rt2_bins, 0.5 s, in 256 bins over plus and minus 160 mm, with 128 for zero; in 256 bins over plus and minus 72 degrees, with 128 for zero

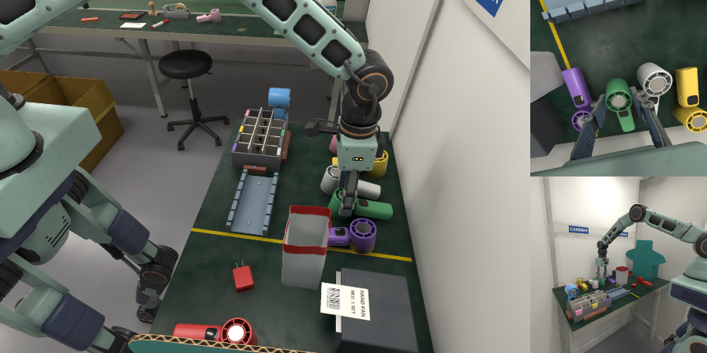R 642 165 855, 5 -1 -100, -7 100 -2, 50. Base. Camera 555 -301 1362, -14 70 -71, 98 18 -1

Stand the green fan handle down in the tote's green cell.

0 119 135 164 124 120 153 180 128 128 128
